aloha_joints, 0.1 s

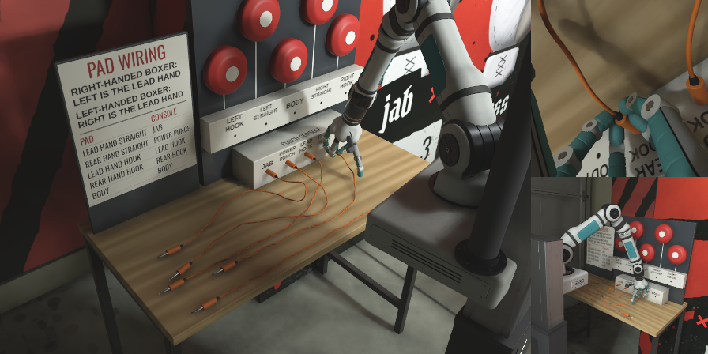R joints 31 46 106 36 12 -55, 581 -275 54, 34 -6 -94, 93 -16 34, 87, tips 0 -119 127, 12 -4 147, 13 12 146, -14 13 147, -12 -4 147. Torso joints 761. Base. Camera -245 955 942, 56 -61 -56, -73 -68 1
[0.538, 0.796, 1.847, 0.622, 0.209, -0.954, 0.55, 0.000, -0.119, 0.127, 0.012, -0.004, 0.147, 0.013, 0.012, 0.146, -0.014, 0.013, 0.147, -0.012, -0.004, 0.147, 0.761, 0.000, 0.000, 0.000]

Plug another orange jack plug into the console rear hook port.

[0.538, 0.794, 1.849, 0.635, 0.208, -0.967, 0.58, 0.000, -0.119, 0.127, 0.011, -0.003, 0.147, 0.007, 0.022, 0.148, -0.005, 0.021, 0.147, -0.011, -0.001, 0.145, 0.761, 0.000, 0.000, 0.000]
